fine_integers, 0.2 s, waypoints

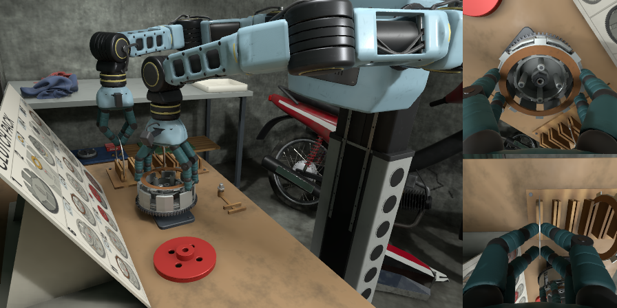R 543 -254 107, 0 0 -100, -100 0 0, 0, tips 19 -8 131, 19 8 132, -19 7 131, -19 -8 131. L 484 -52 77, 0 1 -100, 71 -71 0, 100, tips 19 58 132, 19 -58 132, -19 -58 133, -19 58 132. Base. Camera 689 562 391, -47 -80 -37, -87 49 6
54326,-25366,10707,22168,-22221,-49,0,1854,-783,13099,1857,780,13160,-1857,727,13138,-1857,-768,13132,48377,-5241,7672,-28992,-11969,-65,9984,1868,5810,13248,1857,-5795,13222,-1857,-5782,13252,-1857,5776,13242,0,0,0

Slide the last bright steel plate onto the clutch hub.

54337,-25372,10657,22173,-22219,-52,47,1854,1259,11888,1857,-2311,11048,-1857,-2130,11127,-1857,2316,11029,48391,-5256,7675,-28984,-11963,-59,10379,1865,6059,13248,1857,-6058,13219,-1857,-6043,13250,-1857,6081,13239,8,-13,1
